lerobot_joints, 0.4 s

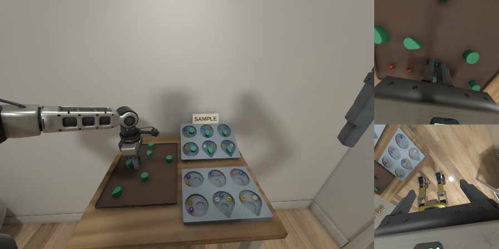R joints 140 37 -102 102 -47 101 -115, 344 -138 334, 0 0 -100, 0 -100 0, 110. L joints 107 74 -122 102 92 -74 -32, 404 402 19, 0 0 -100, -85 -53 0, 14. Torso joints 332. Base. Camera 121 40 431, 78 39 -49, 44 -90 0
{"right_j1.pos": 140.4, "right_j2.pos": 37.1, "right_j3.pos": -101.8, "right_j4.pos": 102.1, "right_j5.pos": -47.0, "right_j6.pos": 100.8, "right_j7.pos": -115.0, "right_grip.pos": 100, "left_j1.pos": 107.3, "left_j2.pos": 74.4, "left_j3.pos": -121.6, "left_j4.pos": 101.6, "left_j5.pos": 91.7, "left_j6.pos": -74.4, "left_j7.pos": -32.3, "left_grip.pos": 13, "t1.pos": 331.5, "forward.pos": 0.0, "left.pos": 0.0, "turn_left.pos": 0.0}

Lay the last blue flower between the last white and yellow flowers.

{"right_j1.pos": 140.4, "right_j2.pos": 37.1, "right_j3.pos": -101.8, "right_j4.pos": 102.1, "right_j5.pos": -47.1, "right_j6.pos": 100.8, "right_j7.pos": -115.0, "right_grip.pos": 100, "left_j1.pos": 109.2, "left_j2.pos": 73.0, "left_j3.pos": -119.3, "left_j4.pos": 103.8, "left_j5.pos": 92.9, "left_j6.pos": -78.0, "left_j7.pos": -28.7, "left_grip.pos": 12, "t1.pos": 331.6, "forward.pos": 0.0, "left.pos": 0.0, "turn_left.pos": 0.0}
